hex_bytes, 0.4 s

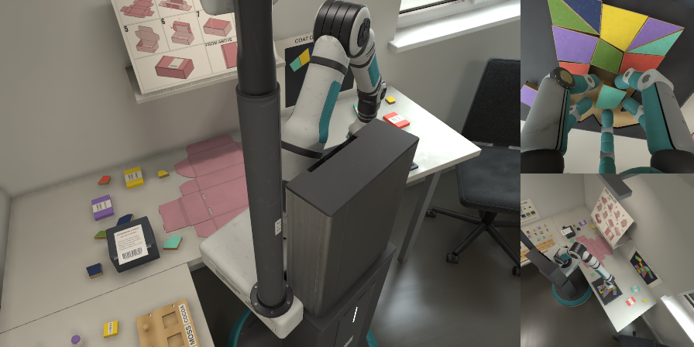R 308 857 1000, 0 100 0, -96 0 28, 45, tips 0 -30 146, 29 -9 147, 18 24 146, -18 25 146, -29 -9 147. Base. Camera 1688, -4 68 73, 100 6 0

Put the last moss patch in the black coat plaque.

8057F67BBA42805801B81800800800800800800800800800800800800800800800800800800
